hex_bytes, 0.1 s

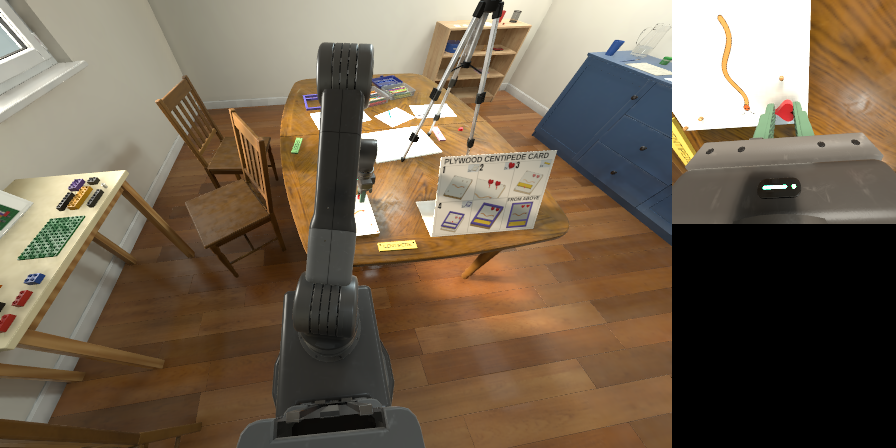R 106 677 674, 0 100 0, -15 0 99, 25. Base. Camera 725, 0 79 62, 100 0 0

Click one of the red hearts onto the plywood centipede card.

7FE800812800800800FFF800800800
